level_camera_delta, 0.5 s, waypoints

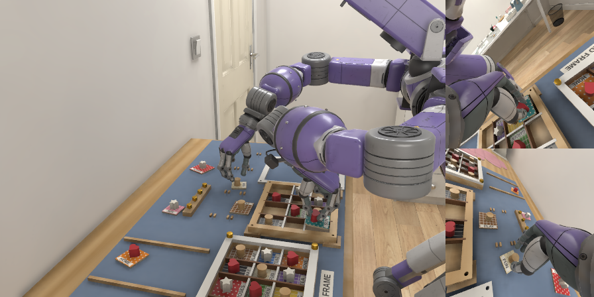R 19 481 1019, 0 100 0, -84 1 -54, 29, tips 15 24 124, 24 69 126, 7 69 125, -10 40 66. L 191 466 765, -5 99 16, -96 -10 28, 8, tips 15 -34 124, 24 -56 126, 6 -58 125, -10 -43 56. Base. Camera 531, -2 37 93, 100 5 0

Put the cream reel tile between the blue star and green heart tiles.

R500509500499501500501t500500500i500500500r500500500 L499507496500500499492t501487496i498508497m500507497r500500500 B500500500
